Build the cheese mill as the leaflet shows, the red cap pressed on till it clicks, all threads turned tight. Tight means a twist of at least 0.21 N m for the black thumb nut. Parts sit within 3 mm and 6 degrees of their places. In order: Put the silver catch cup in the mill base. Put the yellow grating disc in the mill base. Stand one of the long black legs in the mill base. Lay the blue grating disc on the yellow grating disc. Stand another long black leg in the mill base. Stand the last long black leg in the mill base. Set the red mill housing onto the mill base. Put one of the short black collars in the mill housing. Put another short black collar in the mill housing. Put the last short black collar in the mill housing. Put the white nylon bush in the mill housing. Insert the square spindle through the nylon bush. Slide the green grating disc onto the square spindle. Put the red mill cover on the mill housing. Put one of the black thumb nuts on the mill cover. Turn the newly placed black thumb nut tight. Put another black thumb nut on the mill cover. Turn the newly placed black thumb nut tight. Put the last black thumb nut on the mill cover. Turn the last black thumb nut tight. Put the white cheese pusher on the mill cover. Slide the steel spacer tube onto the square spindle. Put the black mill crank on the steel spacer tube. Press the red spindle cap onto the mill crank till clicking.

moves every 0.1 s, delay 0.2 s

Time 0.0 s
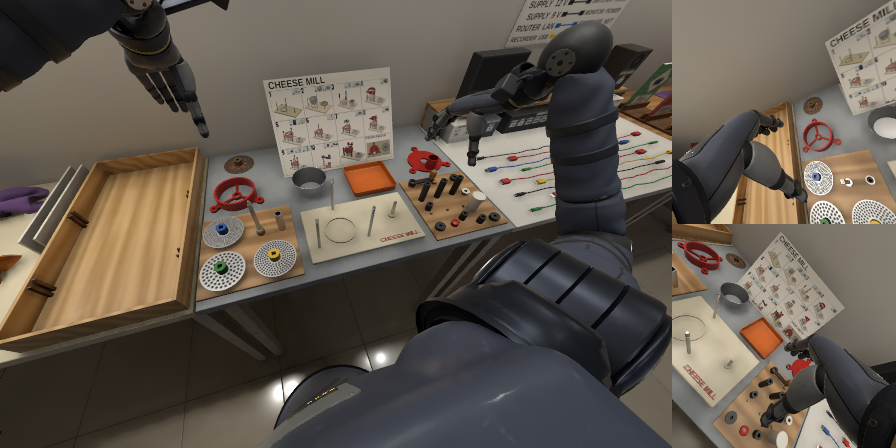C551 R565573366500600500445500584096t515488623i521606624m504606625r487607622l472604602e611583304 L436550356500600500555500416096t515512623i521394624m504394625r487393622l472396602e407521269 E467551

hold
E510501
E536503
E568506
E595509
E604510
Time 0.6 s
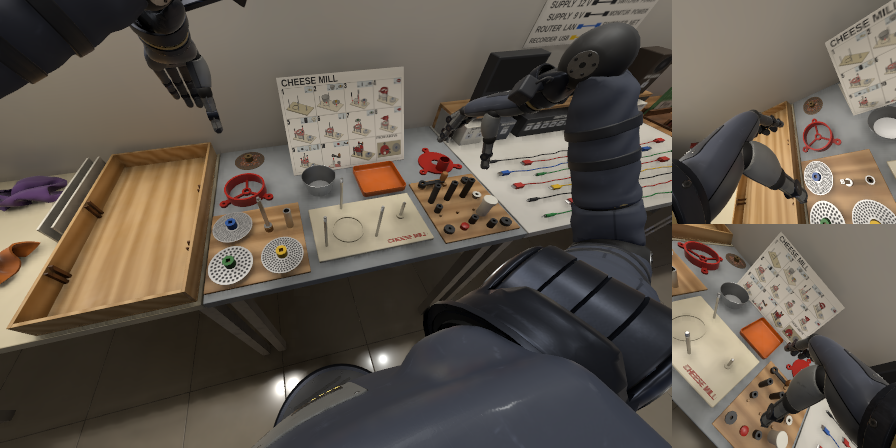C552 R582572357500600500456500590096t515488623i521606624m504606625r487607622l472604602e619582290 L452550364500600500544500410096t515512623i521394624m504394625r487393622l472396602e412521280 E474552

E593508
E563505
hold
hold
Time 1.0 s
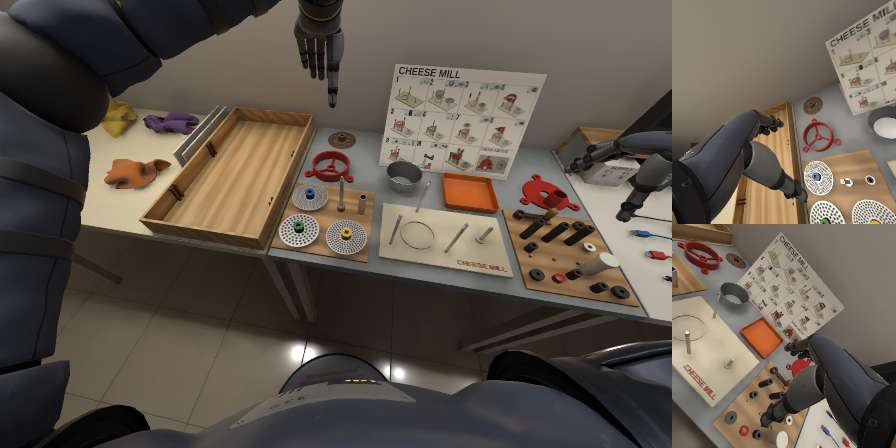C554 R624572317500600500495500600096t515488623i521606624m504606625r487607622l472604602e633582240 L507549373500600500505500400096t515512623i521394624m504394625r487393622l472396602e438521312 E497554

hold
hold
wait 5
Re498499498 Le499498501
hold
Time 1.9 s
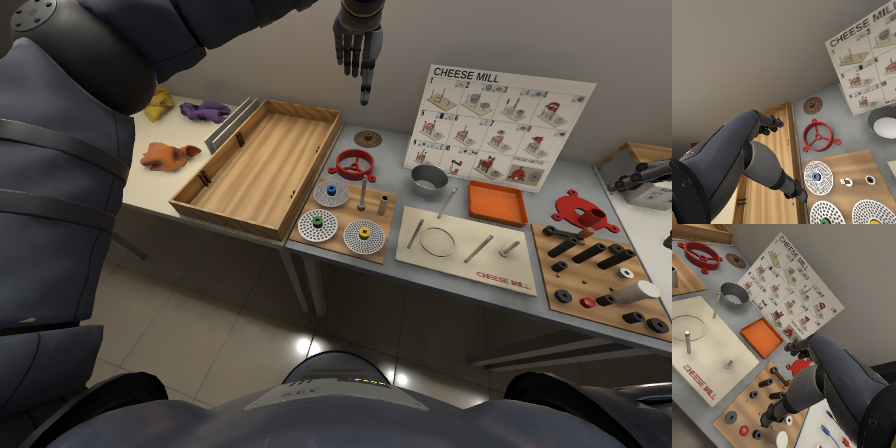C554 R628572311500600500499500600096t515488623i521606624m504606625r487607622l472604602e633582234 L514549373500600500501500400096t515512623i521394624m504394625r487393622l472396602e442521315 E500554

Re496498497 Le498495501
R499501500e495498496 Le497495502
Re495497495 Le497493502
Re495497495 L499501500e497494502
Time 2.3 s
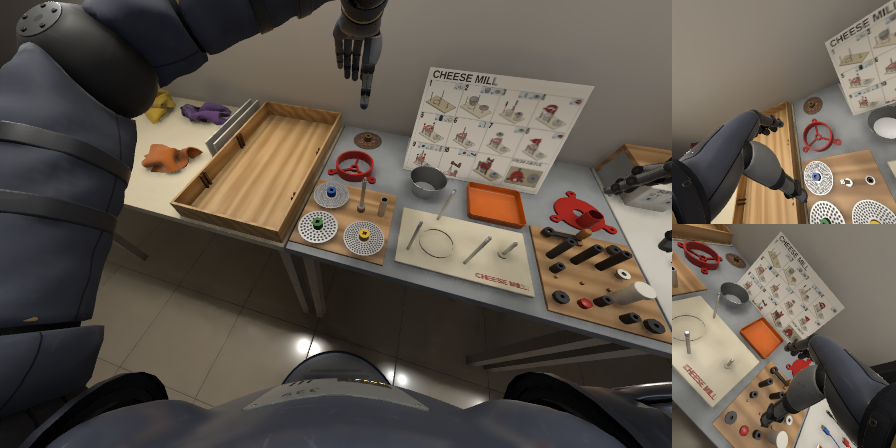C554 R628575311500600500499500600096t515488623i521606624m504606625r487607622l472604602e632584233 L514553373500600500501500400096t515512623i521394624m504394625r487393622l472396602e441522316 E500554

Re494496495 L499501500e497493502
Re493495494 Le497492502
Re492494493 Le497491502
Re492493493 Le497490502
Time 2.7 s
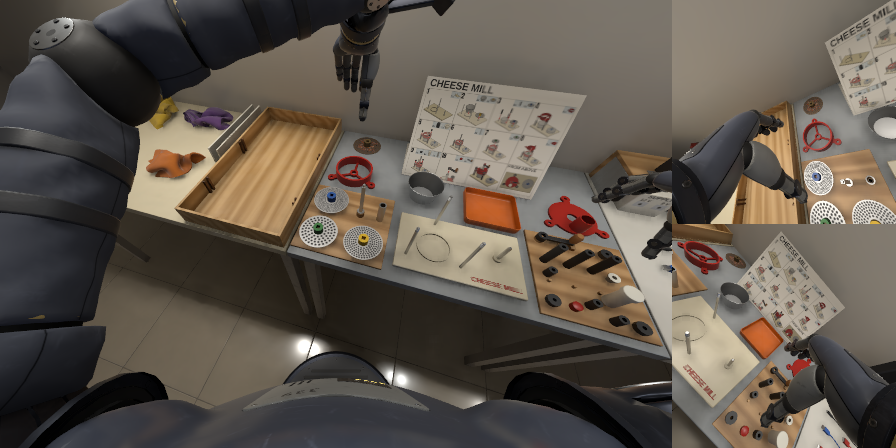C554 R628582311500600500499500600096t515488623i521606624m504606625r487607622l472604602e629589231 L514560373500600500501500400096t515512623i521394624m504394625r487393622l472396602e440526317 E500554

Re491493492 Le497490502
Re491492492 Le498490502
Re491491492 Le498490502
Re491491492 Le498490502
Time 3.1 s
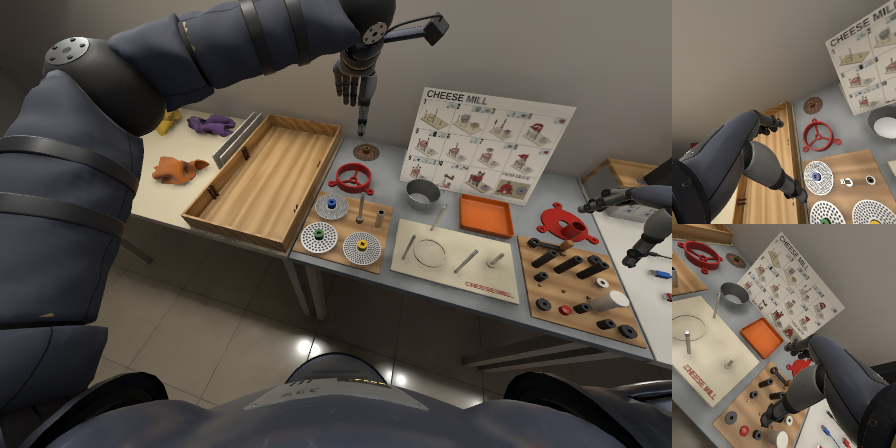C554 R628591311500600500499500600096t515488623i521606624m504606625r487607622l472604602e626594228 L514569373500600500501500400096t515512623i521394624m504394625r487393622l472396602e439530318 E500554

Re491490492 Le498490502
Re490490492 Le498490502
Re490489492 Le498489502
Re490488492 Le499489501
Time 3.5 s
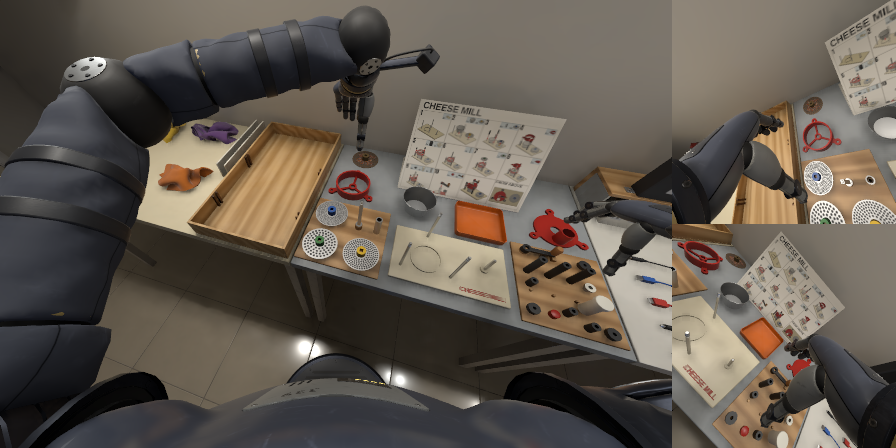C554 R628599311500600500499500600096t515488623i521606624m504606625r487607622l472604602e622597225 L514576373500600500501500400096t515512623i521394624m504394625r487393622l472396602e438533318 E500554

Re490488492 Le499489501
Re491487493 Le499490501
Re491487493 Le499490501
Re491487494 Le500490501
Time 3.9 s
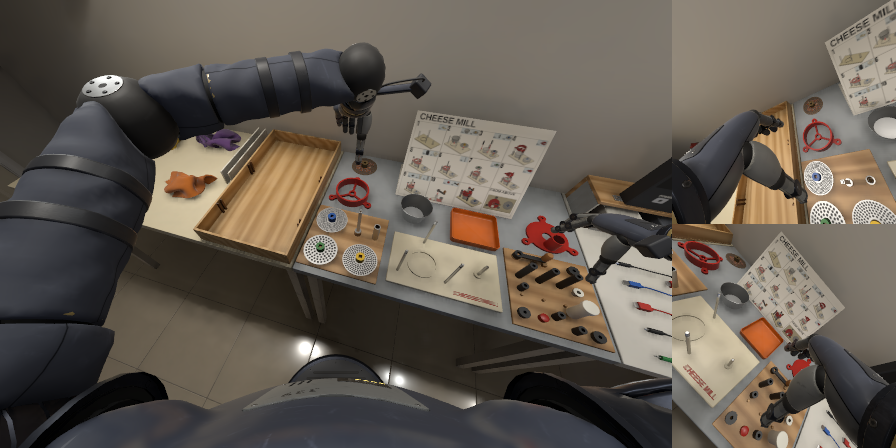C554 R628608311500600500499500600096t515488623i521606624m504606625r487607622l472604602e618601222 L514586373500600500501500400096t515512623i521394624m504394625r487393622l472396602e438538319 E500554

Re491487494 Le500490501
Re491487494 Le500490501
Re491486494 Le500490501
Re491485495 L500499500e501490500
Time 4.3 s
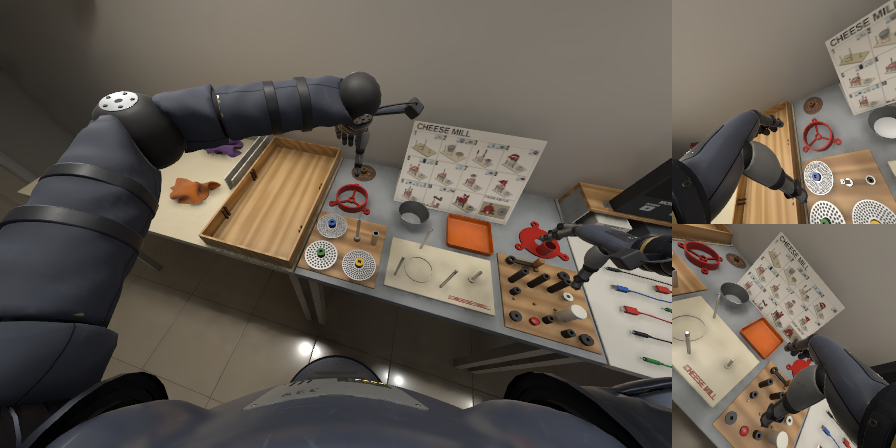C554 R628617311500600500499500600096t515488623i521606624m504606625r487607622l472604602e614605219 L514595373500600500501500400096t515512623i521394624m504394625r487393622l472396602e438543319 E500554

Re493488496 Le501491500
R500499500e495490497 Le500493500
Re495492498 Le500495500
Re496493498 Le500495500
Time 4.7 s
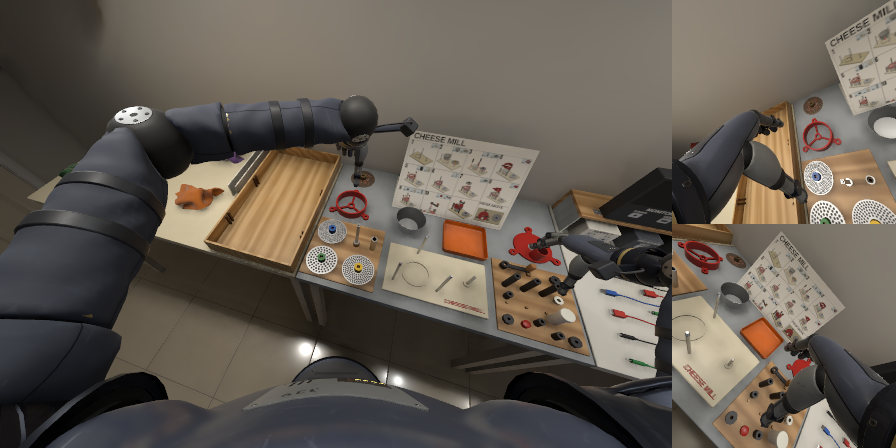C554 R628625311500600500499500600096t515488623i521606624m504606625r487607622l472604602e611607217 L514603373500600500501500400096t515512623i521394624m504394625r487393622l472396602e438547319 E500554

R500499500e497494498 Le500496500
Re498495499
hold
L500499499
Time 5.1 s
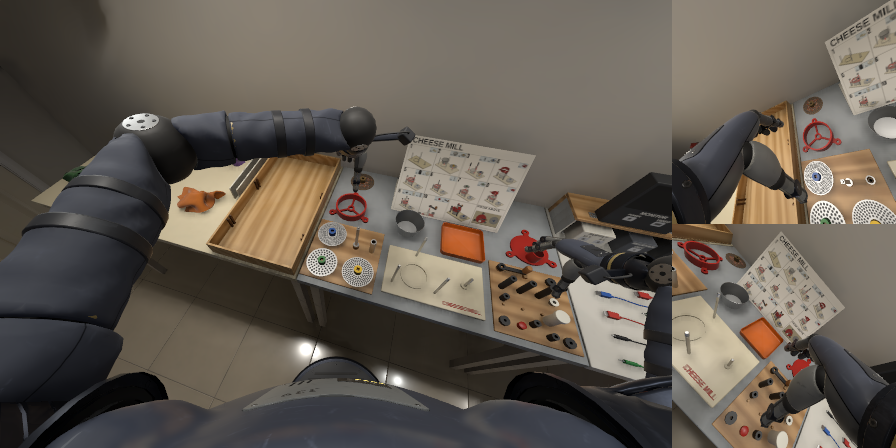C554 R628629311500600500499500600096t515488623i521606624m504606625r487607622l472604602e609609217 L514607373500600500501500400096t515512623i521394624m504394625r487393622l472396602e438549319 E500554

hold
hold
hold
hold
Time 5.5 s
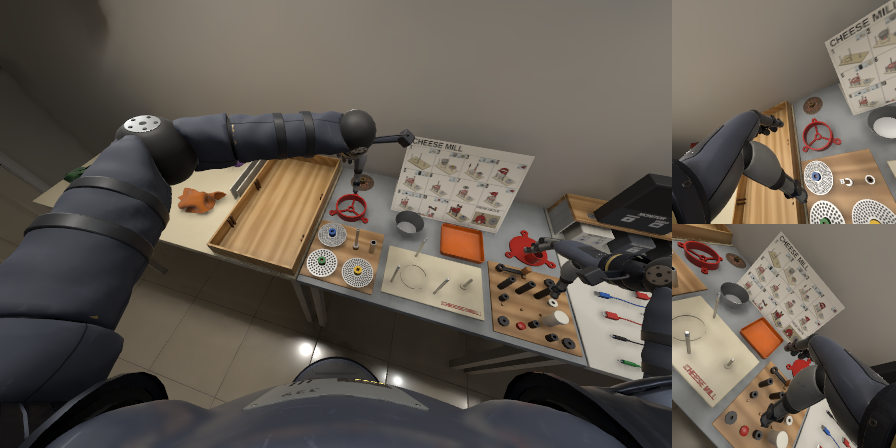C554 R628630311500600500499500600096t515488623i521606624m504606625r487607622l472604602e609609216 L514607373500600500501500400096t515512623i521394624m504394625r487393622l472396602e438550319 E500554

L502500499499500498500
L505502497498500496500
L508504495497500493500e499503500
L512506492496500490500e498503500
L516506490494500487500e495504499
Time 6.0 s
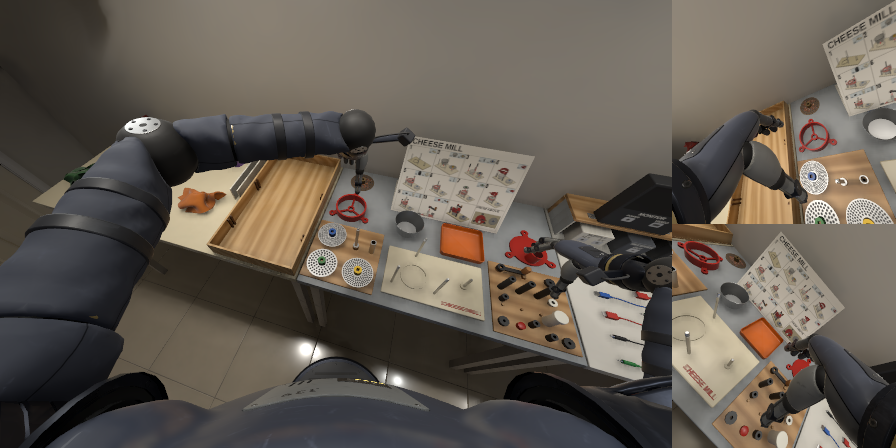C554 R628630311500600500499500600096t515488623i521606624m504606625r487607622l472604602e609609216 L516609372506600497501497400096t515512623i521394624m504394625r487393622l472396602e438551319 E500554

L519506487492500484500e494507499
L522503485491499481500e493506499
L525502483489499479500e494507499
L527498482487498476500e492509498
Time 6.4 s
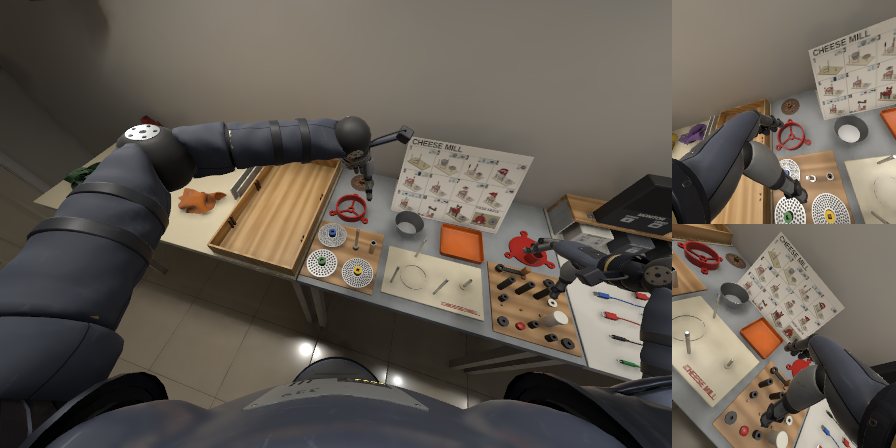C554 R628630311500600500499500600096t515488623i521606624m504606625r487607622l472604602e609609216 L525611366529595487499486401096t515512623i521394624m504394625r487393622l472396602e435553319 E500554

L527494481486496473500e489513497
L527489481484495471500e489512497
L526482483482493469500e490512497
L524476485480492466500e488513496
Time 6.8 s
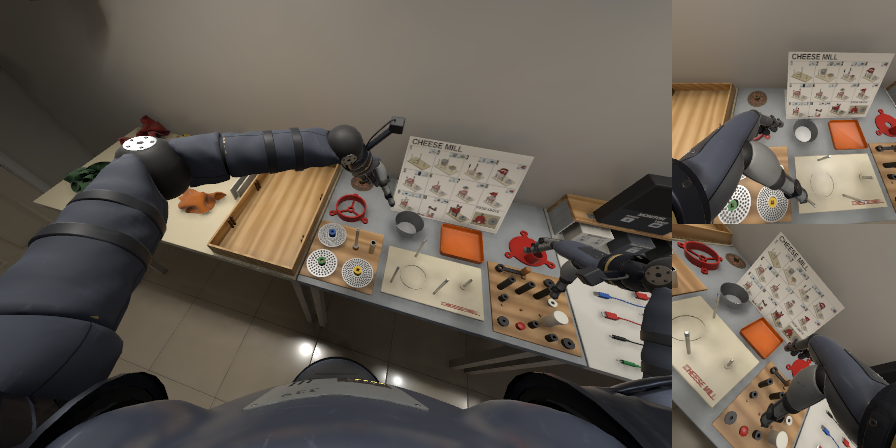C554 R628630311500600500499500600096t515488623i521606624m504606625r487607622l472604602e609609216 L539608357563572471495467406096t515512623i521394624m504394625r487393622l472396602e432558318 E500554

L520470488479491465500e488515495
L514464494477489464500e487516494
L507460500476487463500e487515494
L498459508474486462500e487516493
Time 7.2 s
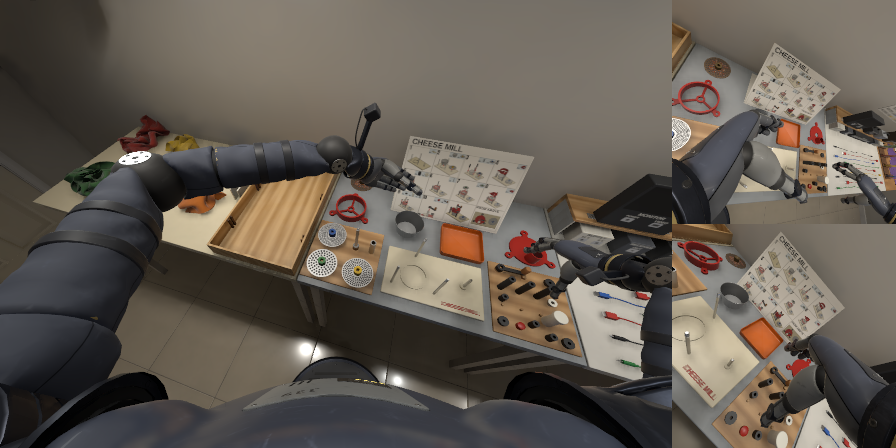C554 R628630311500600500499500600096t515488623i521606624m504606625r487607622l472604602e609609216 L549593352593520468484444419096t515512623i521394624m504394625r487393622l472396602e427564316 E500554

L489458515473485461500e486516492
L478460522472483460500e485516491
L468464528471482459500e486518490
L456468533468481456500e486521488
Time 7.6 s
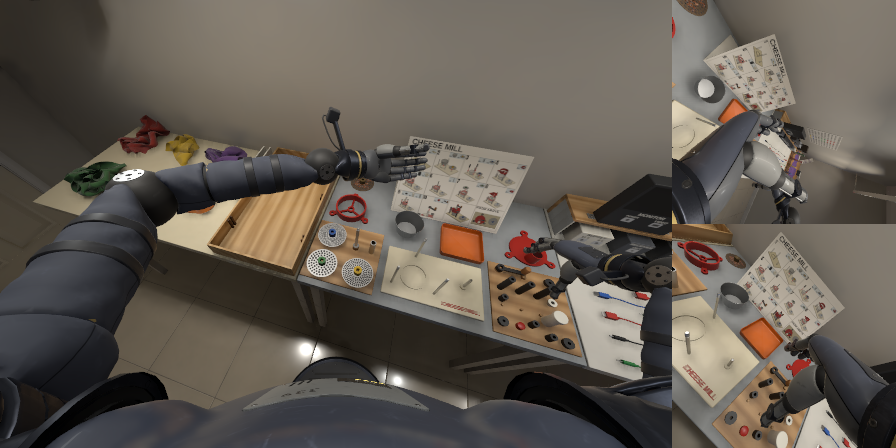C554 R628630311500600500499500600096t515488623i521606624m504606625r487607622l472604602e609609216 L545572359590456495463431438096t515512623i521394624m504394625r487393622l472396602e421570313 E500554

L443473537463480451500e488526486
L433482538458480447500e488530483
L429495534455482445500
L428509528456484445500
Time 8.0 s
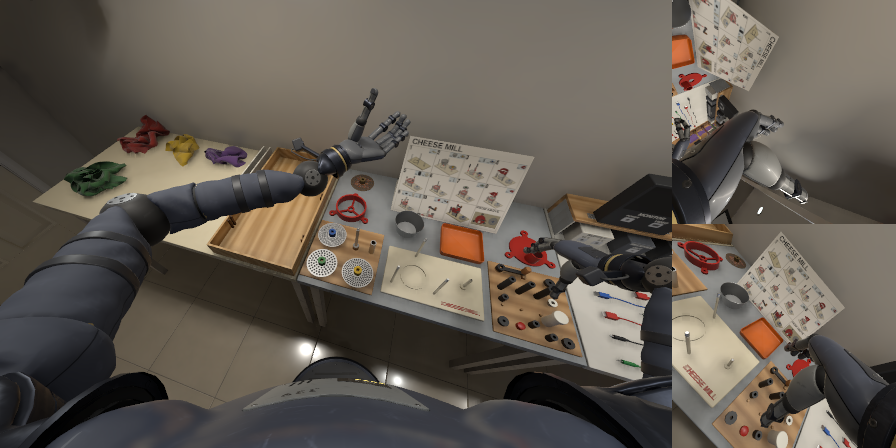C554 R628630311500600500499500600096t515488623i521606624m504606625r487607622l472604602e609609216 L519559377535422552430442459096t515512623i521394624m504394625r487393622l472396602e415580307 E500554

L429523520458485447500
L433535512460485449500
L438544502462484452500e495530473
L445549493464484455500e496529472
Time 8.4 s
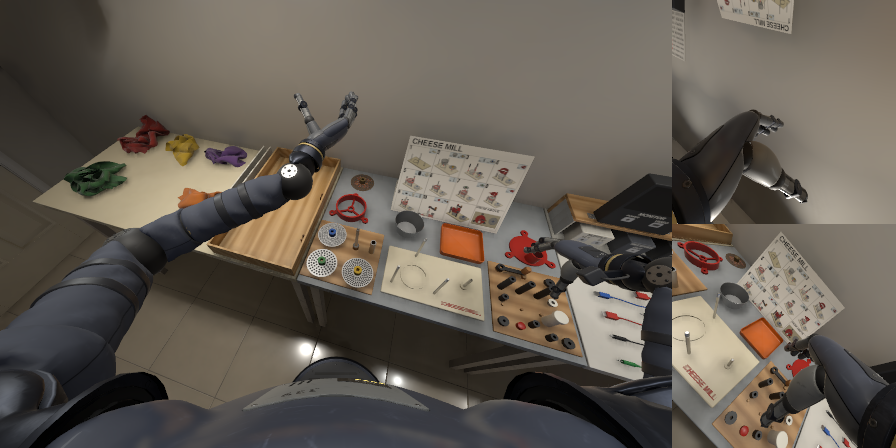C554 R628630311500600500499500600096t515488623i521606624m504606625r487607622l472604602e609609217 L486570388469470590408486464096t515512623i521394624m504394625r487393622l472396602e411593297 E500554

L452550484466484458500
L460548477468484461500
L467545471470485465500
L474540467472486468500e496517474
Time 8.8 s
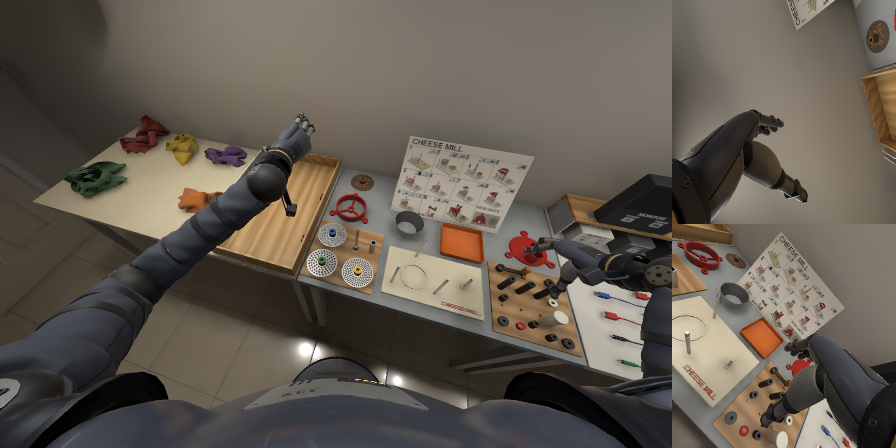C554 R628630311500600500499500600096t515488623i521606624m504606625r487607622l472604602e609609216 L464594381452543577422519441096t515512623i521394624m504394625r487393622l472396602e408603285 E500554

L479534465474486471500
L484529464476488475500
L487523464478489479500
L490518465480490481500
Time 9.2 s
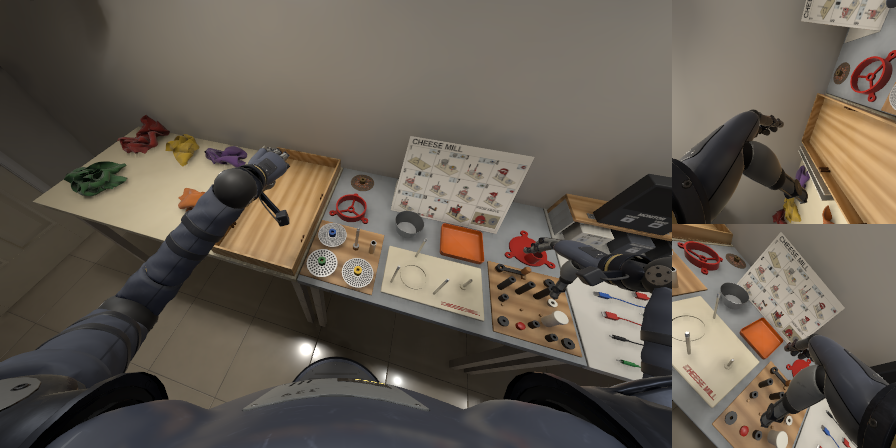C554 R628630311500600500499500600096t515488623i521606624m504606625r487607622l472604602e609609216 L455612364469585543445521419096t515512623i521394624m504394625r487393622l472396602e405609274 E500554

L491514468482492484500
L493511472485493487500
L495507475487494489500
L496505479489495491500
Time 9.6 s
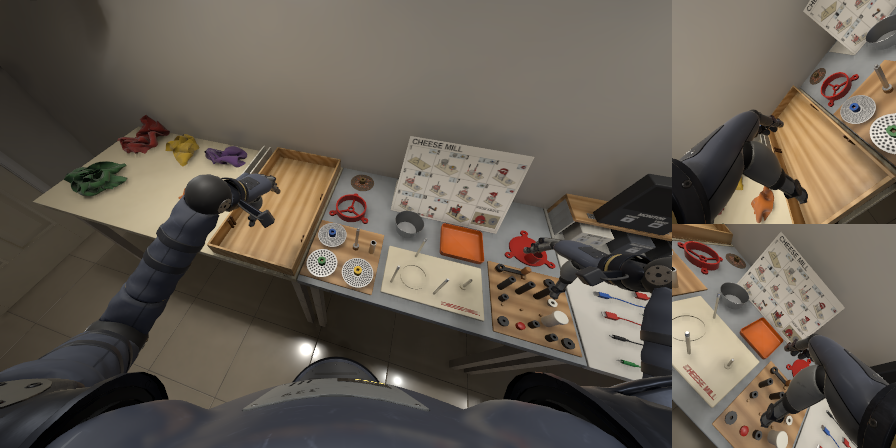C554 R628630311500600500499500600096t515488623i521606624m504606625r487607622l472604602e609609216 L452619349489598515460509409096t515512623i521394624m504394625r487393622l472396602e403612266 E500554

L497503484491497494500
L498502488494498496500
L499501493496499498500
L499501497498499499500
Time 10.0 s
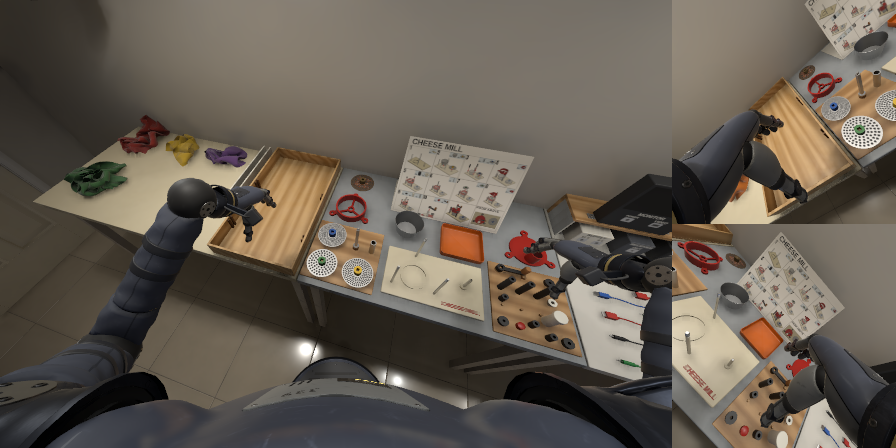C554 R628630311500600500499500600096t515488623i521606624m504606625r487607622l472604602e609609216 L451621341499600502466501406096t515512623i521394624m504394625r487393622l472396602e401613262 E500554

hold
hold
hold
B499500497
B498500489
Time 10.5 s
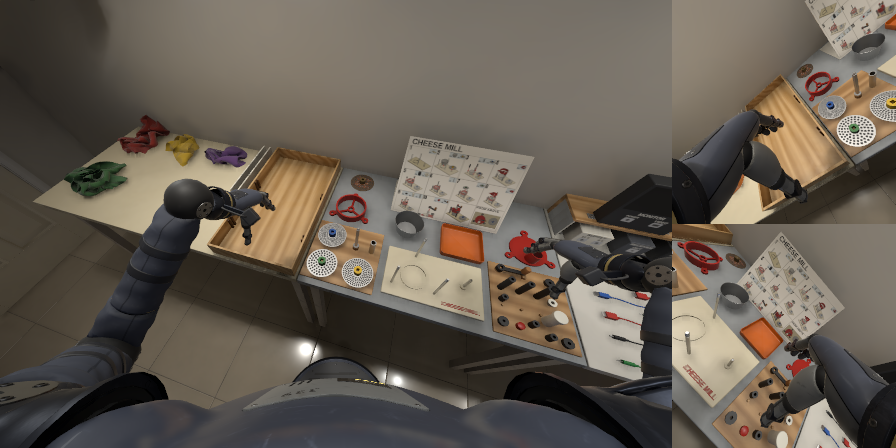C554 R628630311500600500499500600096t515488623i521606624m504606625r487607622l472604602e609609216 L451621340500600500467500406096t515512623i521394624m504394625r487393622l472396602e401613262 E500554

B497500479
R501500498 B496500469
L502499500 B494500460
B492500451
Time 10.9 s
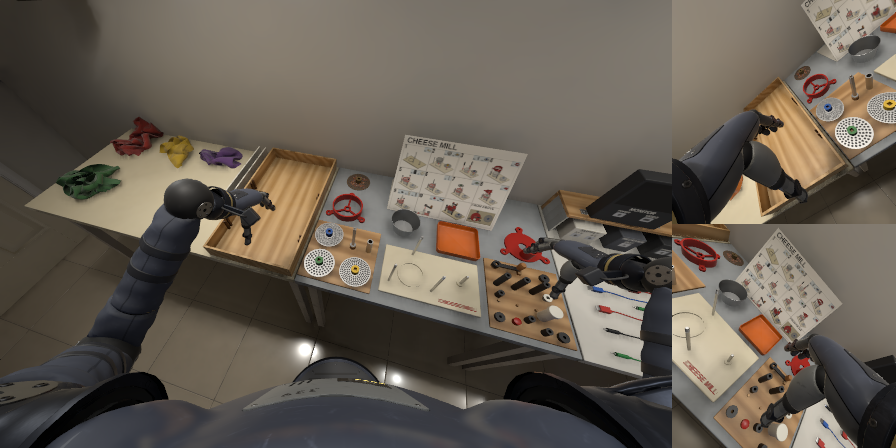C554 R628630311500600500499500600096t515488623i521606624m504606625r487607622l472604602e609609214 L451621340500600500466500406096t515512623i521394624m504394625r487393622l472396602e402613263 E500554

B491500444
R501499498 B490501437
B489501432
B488501427
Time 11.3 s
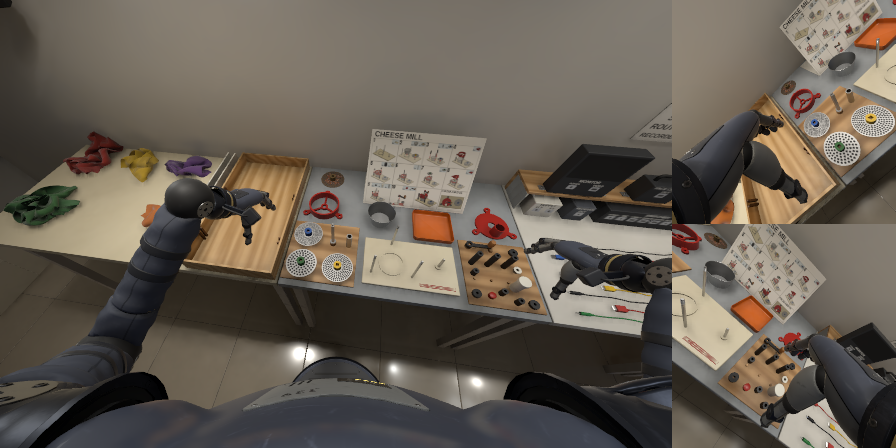C554 R628630311500600500499500600096t515488623i521606624m504606625r487607622l472604602e609609216 L451621340500600500466500406096t515512623i521394624m504394625r487393622l472396602e402613262 E500554

L501500499 B488501424
B487501421
L500500500 B487501420
B487501420
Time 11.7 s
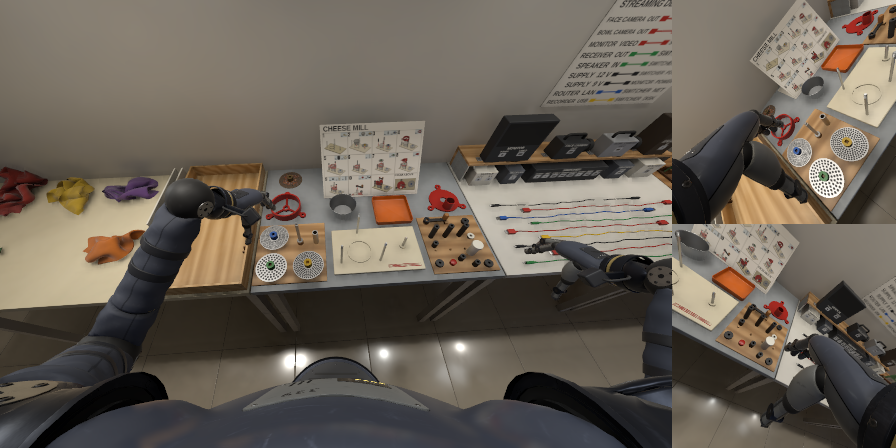C554 R628630311500600500499500600096t515488623i521606624m504606625r487607622l472604602e609609212 L451621340500600500466500406096t515512623i521394624m504394625r487393622l472396602e403613264 E500554

B487501421
B488501424
B489501428
B489501433
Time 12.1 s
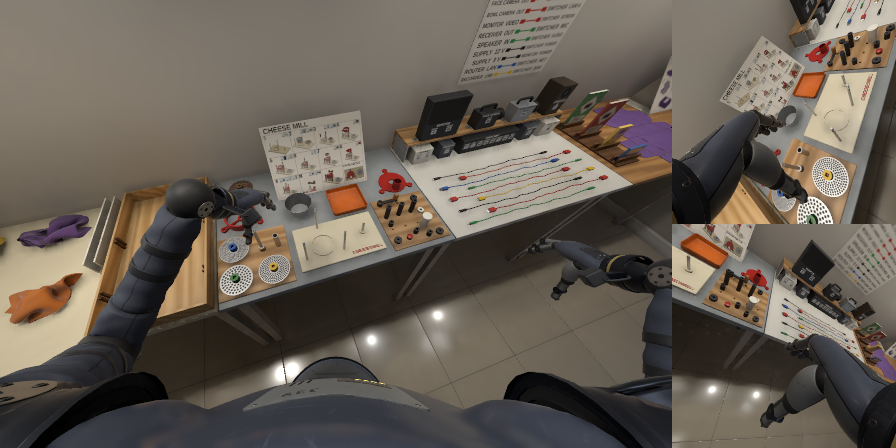C554 R628630311500600500499500600096t515488623i521606624m504606625r487607622l472604602e609609212 L451621340500600500466500406096t515512623i521394624m504394625r487393622l472396602e403613265 E500554

B490501439
R499500500 B491501446
B492500453
L499500500 B494500461
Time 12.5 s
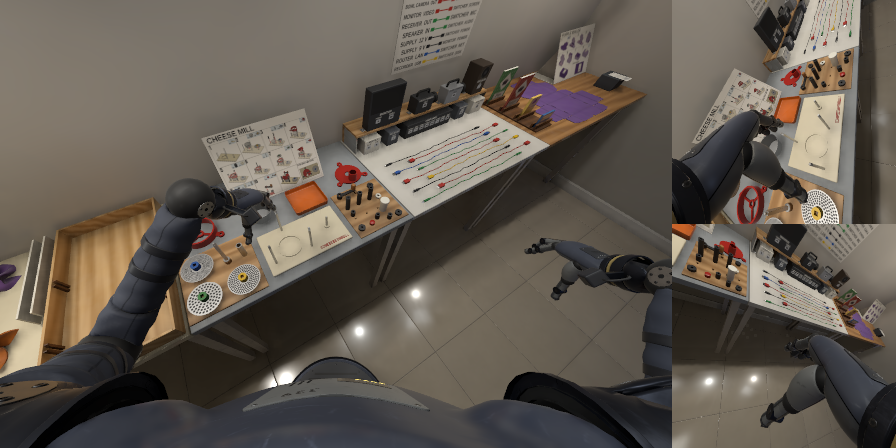C554 R628630311500600500499500600096t515488623i521606624m504606625r487607622l472604602e609609214 L451621340500600500466500406096t515512623i521394624m504394625r487393622l472396602e402613264 E500554

B496500470
R499500502 B497500480
L498501500 B498500490
R499499501 B503500498
